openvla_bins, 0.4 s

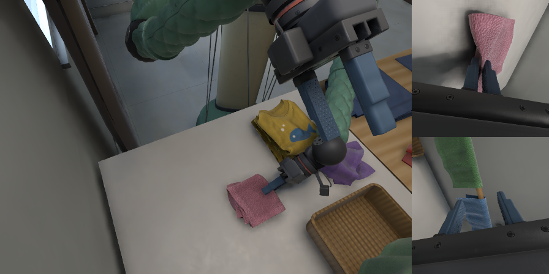R 154 -12 252, 38 92 -1, 23 -10 -97, 56. L 188 162 722, -71 61 34, -57 -21 -80, 8. Base. Camera 716, 2 -56 -83

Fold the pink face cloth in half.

128 128 128 128 128 128 130 128 123 119 128 128 128 17 128 128 128
